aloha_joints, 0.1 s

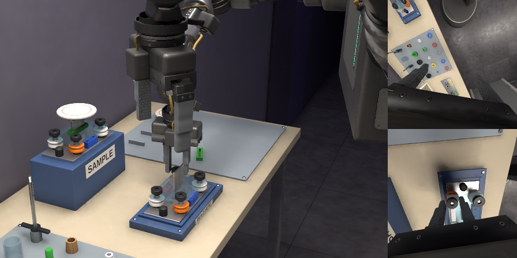R joints 86 17 -114 97 -65 -7 86, 487 -136 71, 0 0 -100, -99 11 0, 32. L joints 147 47 -133 123 -73 31 -166, 420 360 400, 0 0 -100, -61 79 0, 110. Torso joints 898. Camera 267 1093 728, 13 -90 -41, -99 -15 1
[2.564, 0.827, -2.318, 2.147, -1.281, 0.548, -2.899, 1.00, 1.498, 0.289, -1.997, 1.688, -1.135, -0.119, 1.502, 0.29, 0.898]

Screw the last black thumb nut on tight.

[2.565, 0.827, -2.317, 2.147, -1.282, 0.550, -2.900, 1.00, 1.544, 0.272, -2.076, 1.704, -1.063, -0.090, 0.961, 0.29, 0.897]
